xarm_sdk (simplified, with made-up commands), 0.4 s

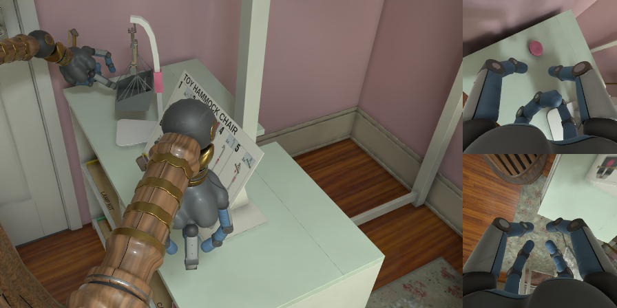R 449 -56 293, -1 0 -100, 99 16 -1, 43, tips 0 -31 178, 31 0 179, 0 31 179, -31 0 179. L 78 803 93, 48 51 -71, 50 50 70, 0, tips 0 37 179, 47 0 179, 0 26 113, -48 0 179. Base. Camera 512 -660 1038, 1 76 -65, 100 3 5
right.set_servo_cartesian([449.4, -56.1, 292.6, -179.6, -0.3, 99.3])
right.set_gripper_position(185)
right.move_thumb(0.0, -31.0, 178.5)
right.move_index(31.3, -0.1, 178.7)
right.move_middle(-0.1, 31.1, 178.6)
right.move_ring(-31.2, -0.2, 178.6)
left.set_servo_cartesian([78.5, 803.2, 93.4, 135.2, -0.8, 136.1])
left.set_gripper_position(0)
left.move_thumb(0.0, 37.5, 178.9)
left.move_index(47.4, 0.1, 178.9)
left.move_middle(-0.2, 25.8, 113.4)
left.move_ring(-47.7, 0.3, 178.8)
base.move(0.0, 0.0, 0.0)

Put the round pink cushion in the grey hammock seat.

right.set_servo_cartesian([450.3, -55.8, 292.1, -179.5, -0.3, 99.2])
right.move_thumb(0.0, -30.6, 178.5)
right.move_index(31.4, 0.0, 178.6)
right.move_middle(-0.1, 30.6, 178.5)
right.move_ring(-30.7, -0.3, 178.6)
left.set_servo_cartesian([107.3, 872.1, 76.5, 131.5, -0.5, 152.7])
left.move_thumb(0.0, 37.4, 178.9)
left.move_index(46.9, 0.1, 178.8)
left.move_middle(-0.2, 25.7, 113.8)
left.move_ring(-47.8, 0.3, 178.7)
base.move(0.1, -0.1, 0.0)
